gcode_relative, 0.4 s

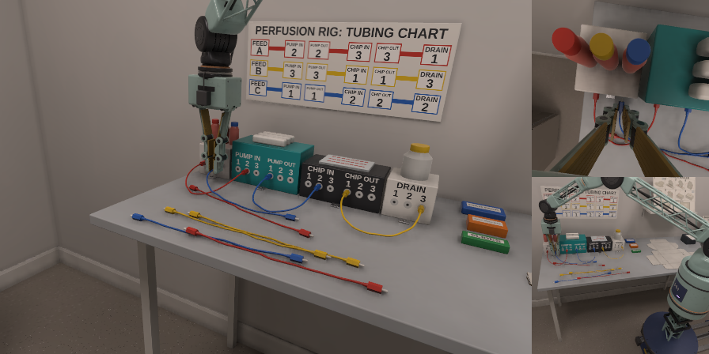R 903 -520 56, 0 0 -100, -100 -1 0, 11. Base. Camera 358 259 343, 42 -85 -32, -89 -46 6

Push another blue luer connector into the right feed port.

G91 G1 X0.6 Y-10.5 Z0.2 A0.0 B0.0 C0.0 S0.5
